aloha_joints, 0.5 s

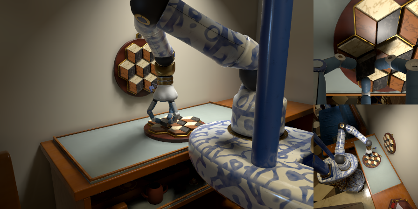R joints -70 58 -77 128 70 62 70, 408 58 58, 0 0 -100, -50 -87 0, 37, tips 0 -27 133, 22 13 133, -23 14 132. Torso joints 538. Base. Camera -343 622 374, 79 -55 -25, -58 -82 -3
[-1.213, 1.008, -1.350, 2.235, 1.213, 1.075, 1.229, 0.26, 0.000, -0.027, 0.133, 0.022, 0.013, 0.133, -0.023, 0.014, 0.132, 0.538, 0.000, 0.000, 0.000]

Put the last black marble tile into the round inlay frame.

[-1.223, 1.039, -1.347, 2.216, 1.183, 1.080, 1.280, 0.16, 0.000, -0.023, 0.131, 0.020, 0.010, 0.131, -0.020, 0.011, 0.130, 0.538, 0.000, 0.000, 0.000]
